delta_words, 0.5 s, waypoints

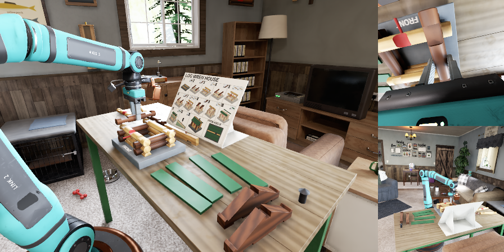R -232 279 831, -1 100 0, -64 -1 77, 28. Camera 405, -1 37 93, 100 2 0

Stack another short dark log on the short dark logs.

R down 6 away 1 tipaway 0 close 3
